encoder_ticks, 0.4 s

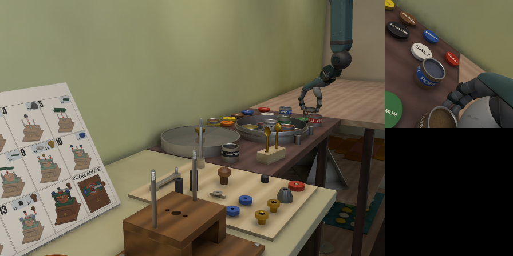R joints 24 63 122 -42 0, 465 -168 906, 0 0 -100, 91 -41 0, 52, tips 15 13 124, 24 80 125, 6 81 125. Torso joints 864. Base. Camera 160 1484 1250, 45 -86 -26, -89 -46 -1
2326,2760,3440,1572,2048,52,15,13,124,24,80,125,6,81,125,864,0,0,2048

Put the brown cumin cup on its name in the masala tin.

2327,2760,3440,1572,2048,32,16,15,124,24,77,125,6,77,125,864,0,0,2048
